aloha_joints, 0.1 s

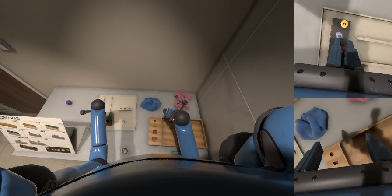R joints -6 -23 140 -8 -88 -145, 384 -214 162, 49 -8 -87, -47 -86 -18, 94. L joints 2 1 104 -19 -101 -105, 453 301 67, 5 33 -94, 99 -15 0, 13. Torso joints 708. Base. Camera 99 -10 840, 53 -7 -84, -14 -99 0
[0.033, 0.025, 1.811, -0.339, -1.761, -1.827, 0.14, -0.107, -0.393, 2.439, -0.138, -1.537, -2.524, 1.00, 0.708, 0.000, 0.000, 0.000]

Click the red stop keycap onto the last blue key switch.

[0.041, 0.024, 1.811, -0.338, -1.758, -1.834, 0.00, -0.107, -0.393, 2.438, -0.138, -1.538, -2.524, 1.00, 0.708, 0.000, 0.000, 0.000]
